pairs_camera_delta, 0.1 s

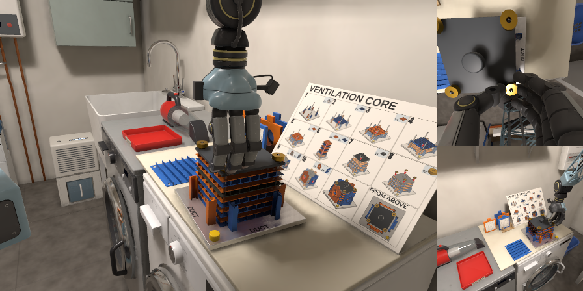R 15 26 564, -3 93 36, 34 35 -87, 20, tips 0 -20 175, 30 14 176, 0 24 179, -30 14 176. Base. Camera 402, 3 -93 -36

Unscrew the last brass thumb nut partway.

position x=-1 y=+1 z=-2 rotation rx=+0.7 ry=-21.4 rz=-8.2 grip=-15 thumb thumb_x=+0 thumb_y=+10 thumb_z=-3 index index_x=+0 index_y=+0 index_z=+0 middle middle_x=+0 middle_y=-11 middle_z=-3 ring ring_x=+0 ring_y=+0 ring_z=+0 | base forward=+0 left=+0 turn_left=+0.0
